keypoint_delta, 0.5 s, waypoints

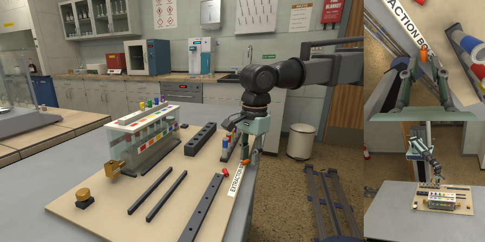R 190 293 510, 0 100 0, -53 0 85, 26. Base. Camera 1193, -1 32 95, 100 3 0

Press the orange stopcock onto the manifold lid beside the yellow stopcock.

R500501500486500522514500478 B500500500
